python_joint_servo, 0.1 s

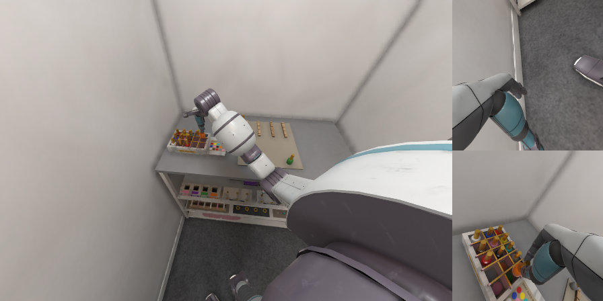R joints 35 21 -12 104 12 -90 24, 732 -265 993, 1 -1 -100, 99 -17 1, 2, tips 21 41 153, 24 72 155, 9 56 79. L joints -10 11 -4 49 1 -23 -5, 78 366 272, -48 25 -84, -85 9 51, 119, tips 22 14 152, 30 -130 154, 6 -130 154. Torso joints 563. Base. Head -32 49. Camera 102 -41 1541, 56 -35 -75, -52 -85 0
right.servo_j([0.615, 0.367, -0.215, 1.807, 0.208, -1.575, 0.412])
right.gripper.move(0.002)
right.move_thumb(0.021, 0.041, 0.153)
right.move_index(0.024, 0.072, 0.155)
right.move_middle(0.009, 0.056, 0.079)
left.servo_j([-0.180, 0.193, -0.064, 0.858, 0.010, -0.405, -0.094])
left.gripper.move(0.119)
left.move_thumb(0.022, 0.014, 0.152)
left.move_index(0.030, -0.130, 0.154)
left.move_middle(0.006, -0.130, 0.154)
torso.move(0.563)
base.move(0.000, 0.000, 0.000)
head.move(-0.550, 0.848)

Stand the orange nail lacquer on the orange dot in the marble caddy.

right.servo_j([0.641, 0.343, -0.249, 1.762, 0.230, -1.523, 0.366])
right.gripper.move(0.000)
right.move_thumb(0.023, 0.052, 0.149)
right.move_index(0.026, 0.059, 0.150)
left.servo_j([-0.181, 0.193, -0.064, 0.859, 0.009, -0.405, -0.093])
head.move(-0.549, 0.848)
